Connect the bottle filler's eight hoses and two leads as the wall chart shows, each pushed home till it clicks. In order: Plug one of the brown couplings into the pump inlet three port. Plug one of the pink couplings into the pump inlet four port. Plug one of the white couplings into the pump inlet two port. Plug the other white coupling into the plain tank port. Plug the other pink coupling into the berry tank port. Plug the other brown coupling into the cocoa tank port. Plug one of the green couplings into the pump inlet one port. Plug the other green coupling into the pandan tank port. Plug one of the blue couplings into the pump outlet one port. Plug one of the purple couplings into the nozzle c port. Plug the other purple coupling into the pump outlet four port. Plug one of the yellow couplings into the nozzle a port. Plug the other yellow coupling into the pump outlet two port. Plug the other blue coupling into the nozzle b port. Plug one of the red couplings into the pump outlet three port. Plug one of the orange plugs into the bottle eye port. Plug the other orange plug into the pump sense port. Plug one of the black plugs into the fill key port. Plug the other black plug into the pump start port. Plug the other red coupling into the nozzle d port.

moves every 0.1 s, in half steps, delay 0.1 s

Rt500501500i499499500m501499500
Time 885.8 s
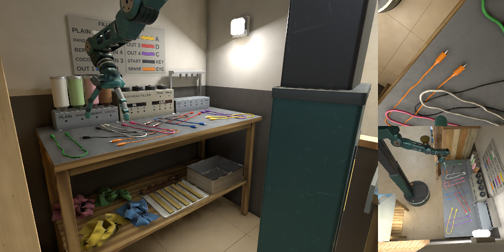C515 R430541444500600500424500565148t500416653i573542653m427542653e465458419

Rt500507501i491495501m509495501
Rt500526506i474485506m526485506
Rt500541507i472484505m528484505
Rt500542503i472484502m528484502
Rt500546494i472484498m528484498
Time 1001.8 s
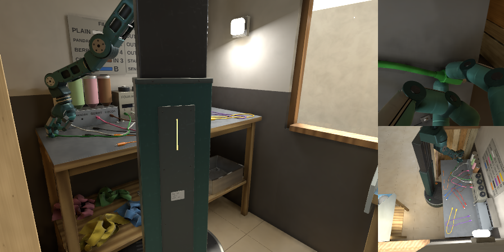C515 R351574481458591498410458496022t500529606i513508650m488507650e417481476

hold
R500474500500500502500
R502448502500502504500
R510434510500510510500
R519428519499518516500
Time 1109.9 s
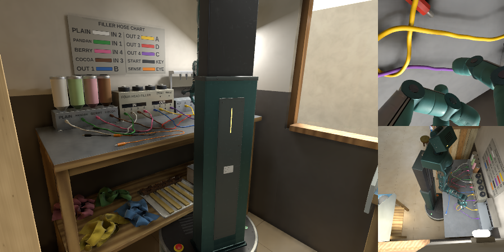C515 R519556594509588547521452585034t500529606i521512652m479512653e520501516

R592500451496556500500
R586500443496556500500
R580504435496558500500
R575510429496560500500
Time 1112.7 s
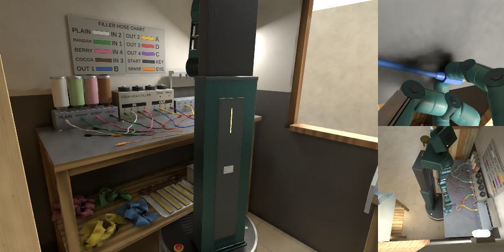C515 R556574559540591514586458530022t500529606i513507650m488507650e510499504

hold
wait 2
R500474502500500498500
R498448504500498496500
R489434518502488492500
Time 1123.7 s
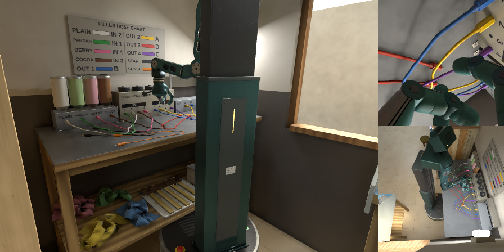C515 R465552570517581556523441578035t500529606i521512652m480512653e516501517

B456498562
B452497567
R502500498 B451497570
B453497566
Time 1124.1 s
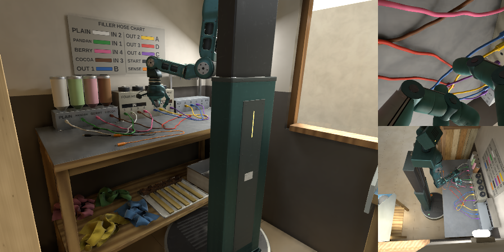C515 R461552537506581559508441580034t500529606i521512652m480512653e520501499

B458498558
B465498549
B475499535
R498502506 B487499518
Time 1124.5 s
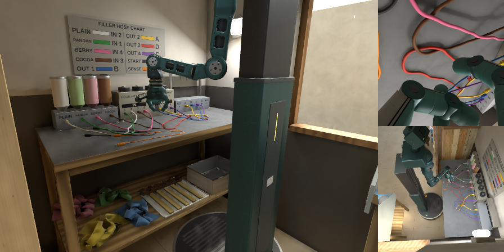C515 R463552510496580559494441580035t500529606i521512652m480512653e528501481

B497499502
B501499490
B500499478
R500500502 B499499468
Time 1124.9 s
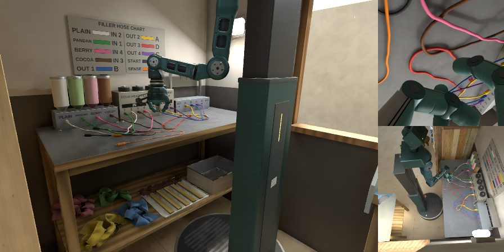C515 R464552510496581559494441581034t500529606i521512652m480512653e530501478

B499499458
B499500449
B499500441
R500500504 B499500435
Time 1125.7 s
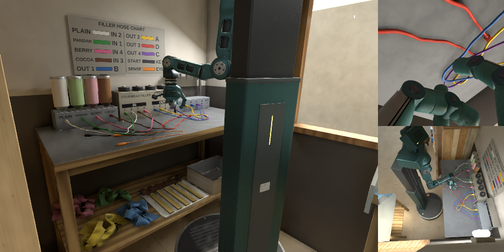C515 R487552536517581557523441578034t500529606i521512652m480512653e537501483

B499500421
R500500502500500500500 B499500422
R498500502 B499500426
B498499430
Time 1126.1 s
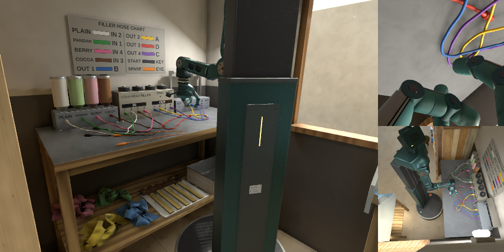C515 R506552548530581551541441570035t500529606i521512652m480512653e543501485

B498499437
B499499444
B499499453
B499499462
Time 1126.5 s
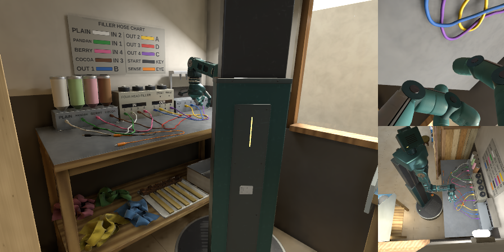C515 R523552555538581545553441561035t500529606i521512652m480512653e547501486

R498500500 B499499472
B500499482
R498500498
hold
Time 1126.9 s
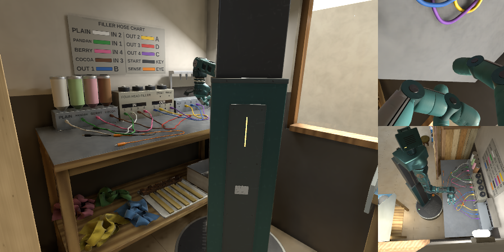C515 R530552556542581541558441557034t500529606i521512652m480512653e549501486

hold
hold
hold
hold
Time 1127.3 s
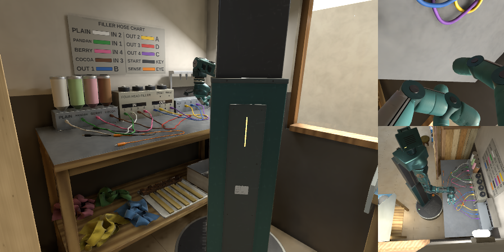C515 R529552556542581542558441557035t500529606i521512652m480512653e549501486

hold
hold
R479504483498504502500
R453508464494508506500
R430512447492512508500
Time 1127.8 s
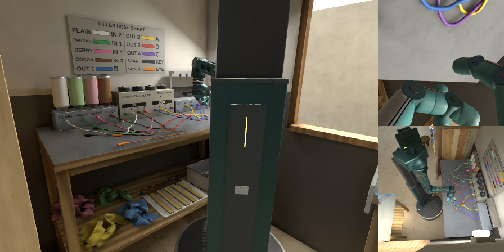C515 R526553553542582540559443556034t500529606i521512652m480512653e549501486

R414516437492514510500
R411518431492516512500
R409516431489516514500
R409516431489516514500
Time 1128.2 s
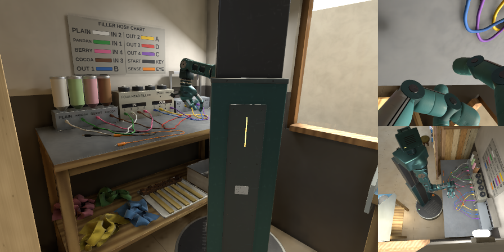C515 R508556539539587530569450553035t500529606i521512652m480512653e547500486

R409518431491516514500
R411518431491516514500
R414516433491514514500
R430512447494512512500
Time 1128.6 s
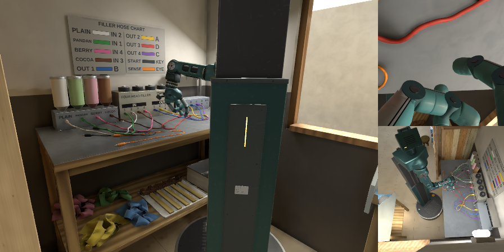C515 R488560524534592520579460547035t500529606i521512652m480512653e541500488

R451508464494508510500
R475504481496504506500
hold
hold
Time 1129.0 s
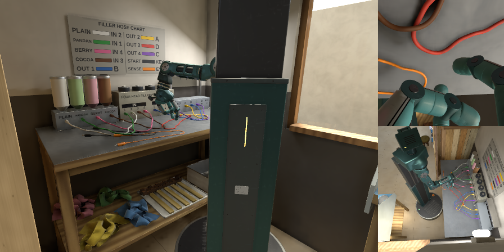C515 R479562517531594516583465544034t500529606i521512652m480512653e536499488

hold
R496516498
R492532496500498500500
R490540496500496500500
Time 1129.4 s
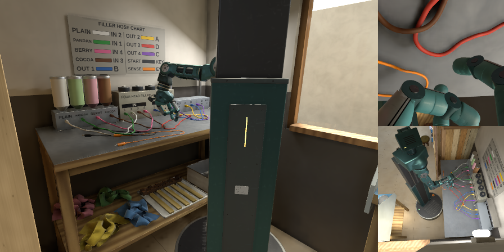C515 R479564517531594516583466544035t500529606i521512652m480512653e536499488

R492542496
R496538496
R500528498
R500514500
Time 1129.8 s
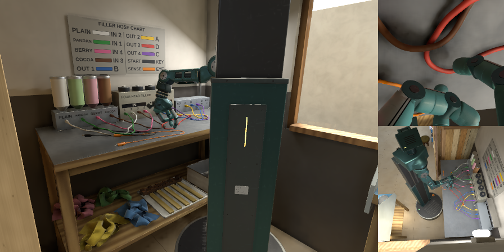C515 R477573516531594516582465545034t500529606i521512652m480512653e534498489

hold
R500500500
hold
Ri491495501m509495500
Ri479488491m522487488
Ri477487487m523487486
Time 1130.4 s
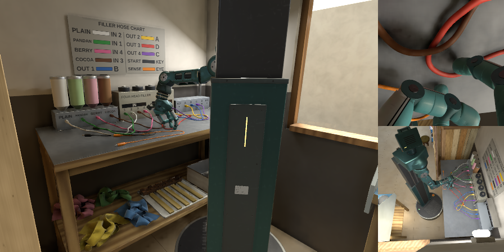C515 R477574516530594516582466545032t500529606i520511653m481511653e534498489

Ri478487484m522487484
Ri483490486m516491487
Ri484491488m514492489
Ri485491488m513492490
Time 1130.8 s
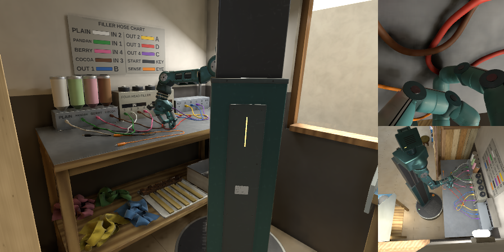C515 R477574516530594516582466545011t500529606i506504647m496502645e534498489

Ri485491489
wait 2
R514504499500492500500
R532506495500486500500
R550504492500480500500
R564504492500476500500
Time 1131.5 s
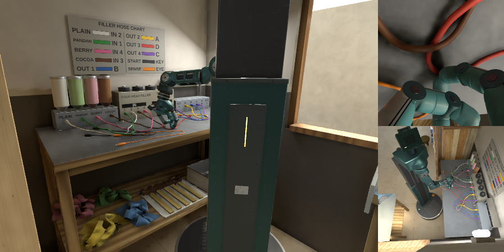C515 R480574516529594518580466549011t500529606i506504647m496502645e537499488

R570504491500474500500
R570504491500472498500
R572504493500472498500
R572504495500472498500
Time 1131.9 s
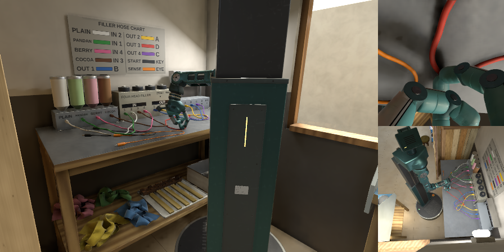C515 R493574514524594524569466564011t500529606i506504647m496502645e549501482

R570504505500472498500
R568504515500474498500
R563504526500474498500
R559504534500474498500
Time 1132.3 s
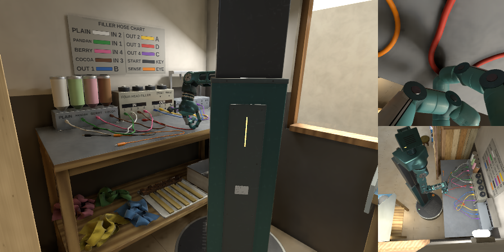C515 R507574515519594528555466576011t500529606i506504647m496502645e559500476

R555504538500474498500
R555504540500476498500
R557504540500476498500
R557504540500476498500
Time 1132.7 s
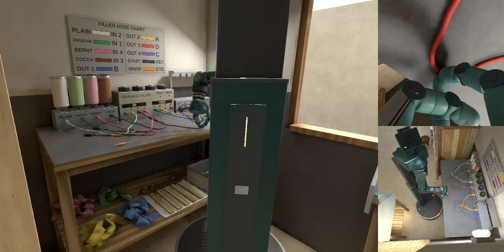C515 R518574523513594531539466586011t500529606i506504646m496503645e560500472

R554504542500474498500
R554504542500474498500
R554504542500476498500
R554504544500476496500
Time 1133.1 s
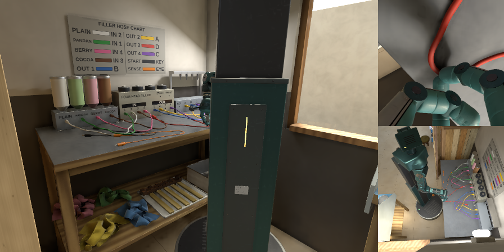C515 R529574532507594533522466591011t500529606i506504646m496503645e557500470

R554504544500476496500
R554504542500476498500
R556504542500476498500
R554504542500476498500
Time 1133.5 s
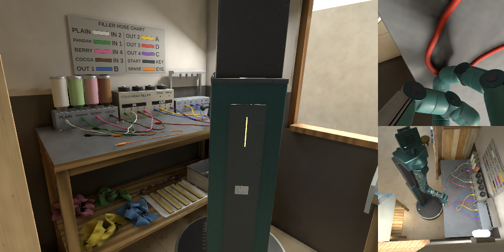C515 R540574541501594534505466594011t500529606i506504646m496503645e554501474

R551504540500478498500
R543504534500482498500
R525504521500490498500
hold
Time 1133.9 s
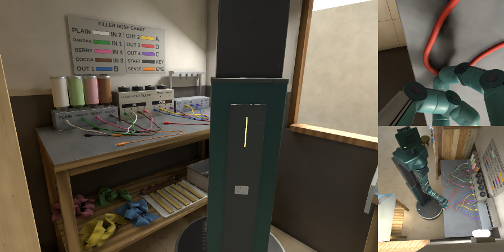C515 R550574548495594534489466593011t500529606i506504646m496503645e552501480

hold
hold
hold
R502488502504500500500
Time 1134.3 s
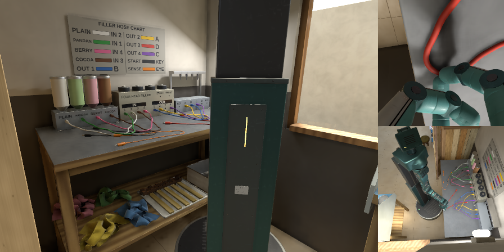C515 R551574549495594534488466593011t500529606i506504646m496503645e552501481

R504472502508500500500
R506458502514496501500
R510450502518492503500
R512444502520488503500
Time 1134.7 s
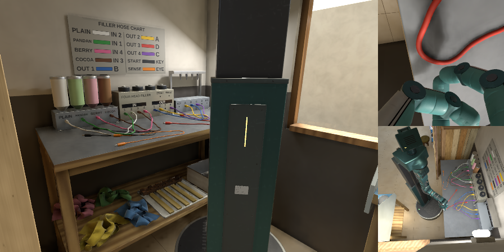C515 R552569550494592539487460591011t500529606i506504647m496502645e552501477

R516444505522486503500
R518444509524486505500
R518444511524486507500
R522446511522488507500
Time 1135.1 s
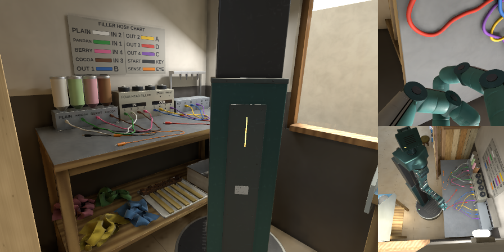C515 R555556551487584553480446581011t500529606i506504647m496502645e551500470

R526448513520490505500
R529450517520492505500
R531452519520494507500
R533452521520496507500
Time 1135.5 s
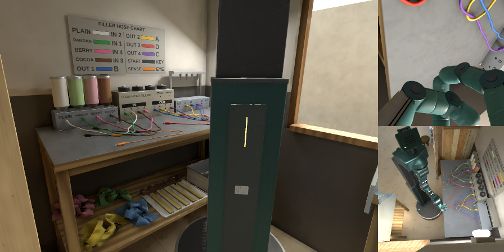C515 R560544554478574564476433570011t500529606i506504647m496502645e548500468

R533454521520496507500
R535456521518496507500
R537456523518498507500
R537458525516500505500
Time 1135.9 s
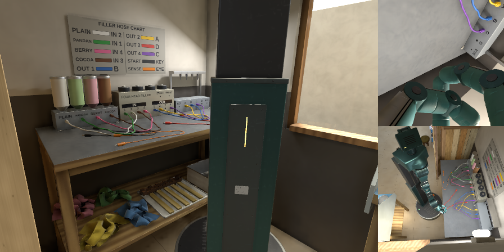C515 R567534559472563573478422559011t500529606i506504647m496502645e547500472

R537462525514500505500
R535468521512500504500
R531476519508502504500
R518486511504502502500
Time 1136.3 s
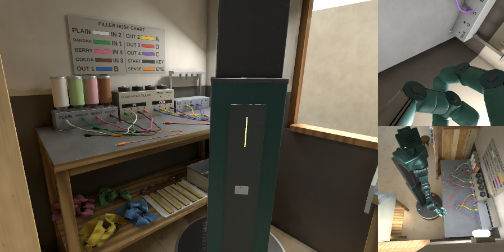C515 R575525564470553579481415550011t500529606i506504647m496502645e551501479

hold
R500498500
hold
Ri505503505m494504507
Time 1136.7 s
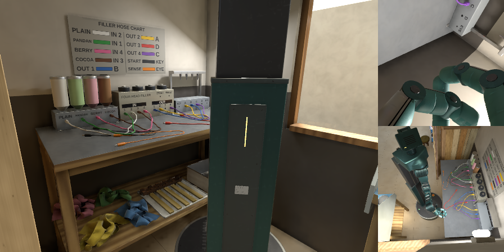C515 R577523566470552580482414549011t500529606i506504647m496502645e552501481

Ri514508506m484509507
hold
hold
hold
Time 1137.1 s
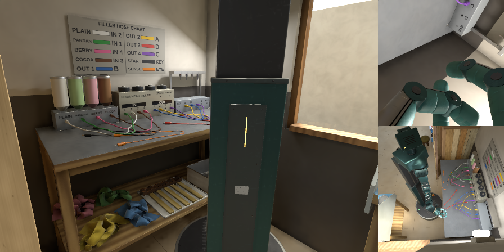C515 R578523566470552580482414549027t500529606i516509652m484509652e552501481

hold
hold
hold
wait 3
R484516497496496498500
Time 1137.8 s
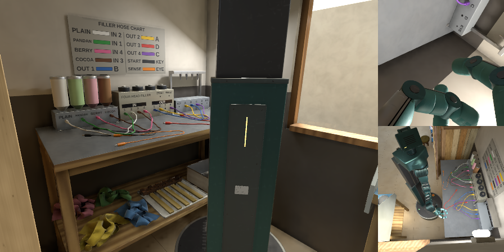C515 R577523566470552580482414549034t500529606i520512653m480512652e552501481

R466532493488492496500
R446548488482488491500
R434560486478484489500
R429566483476482489500
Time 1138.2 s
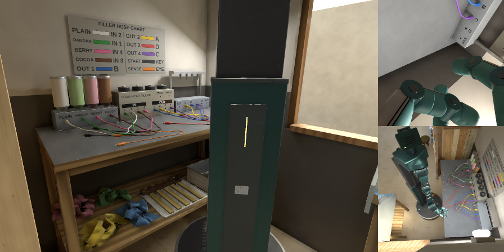C515 R571529564468559574476419554034t500529606i520512653m480512652e551501478

R431564483474484487500
R431564483476484487500
R434560486478484487500
R448548490482486489500
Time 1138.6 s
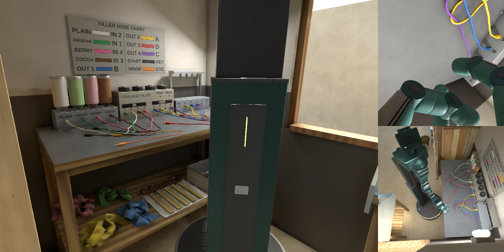C515 R555544560466574558462433563034t500529606i520512653m480512652e551501475

R464532493488490494500
R482516495
hold
R500498500500500500500
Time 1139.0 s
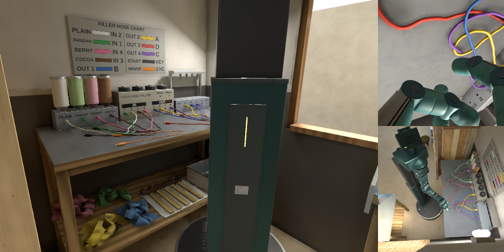C515 R547552558466581548454441566034t500529606i520512653m480512652e552501477

hold
B500500501
B503500508
B508500521
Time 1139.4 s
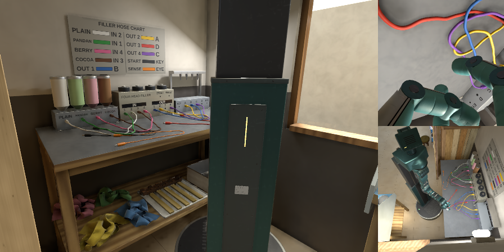C515 R547552558466581548454441566034t500529606i520512653m480512652e552501477

B514501540
B519501557
R498502504 B523502569
B526502579
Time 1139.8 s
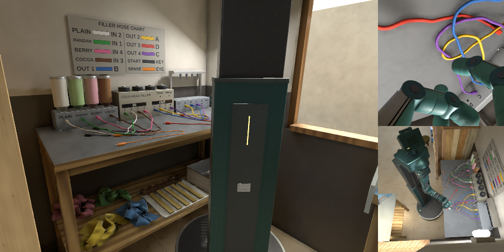C515 R539552563462581546448441562034t500529606i520512653m480512652e551501482

B527503584
R498500498 B527503585
R498500498 B526503581
B524503572
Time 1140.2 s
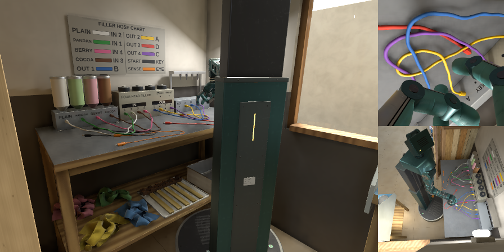C515 R518552569454581536436441550034t500529606i520512653m480512652e547501493

B521503561
B516502546
R502500500 B510502529
B504502512
